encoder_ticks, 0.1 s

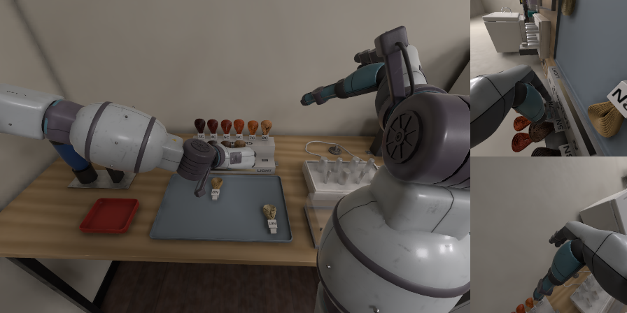R joints 62 -12 -17 139 -7 -89 60, 672 24 401, 62 68 -39, 79 -52 33, 119, tips 21 -14 152, 30 130 154, 6 130 155. L joints -51 118 54 121 -4 -39 34, 764 264 65, 77 35 -54, -43 90 -3, 8, tips 22 -37 153, 24 -77 155, 9 -55 83. Torso joints 398. Camera 226 35 539, 71 32 -63, 42 -91 0
2749,1912,1858,3626,1968,1039,2728,119,21,-14,152,30,130,154,6,130,155,1472,3388,2662,3426,1998,1604,2440,8,22,-37,153,24,-77,155,9,-55,83,398

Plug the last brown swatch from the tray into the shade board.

2750,1912,1858,3625,1968,1039,2728,119,21,-14,152,30,130,154,6,130,155,1474,3392,2648,3422,1979,1606,2466,0,24,-47,151,25,-68,153,9,-56,80,398
